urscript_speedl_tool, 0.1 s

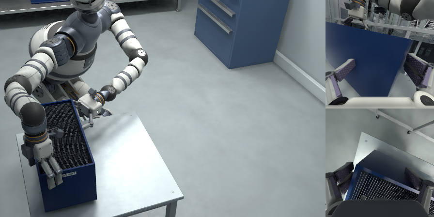R -315 932 855, 3 100 -7, -72 7 69, 120. L -300 952 1152, -58 1 -82, -80 -20 56, 120. Camera 1733, 4 60 80, 100 -6 0

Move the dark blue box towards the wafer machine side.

speedl(in_tool([0.000, 0.002, 0.033, 0.00, 0.00, 0.00]), a=5) # right
rq_move(0) # right
speedl(in_tool([-0.036, -0.004, -0.001, 0.00, 0.00, 0.00]), a=5) # left
rq_move(0) # left
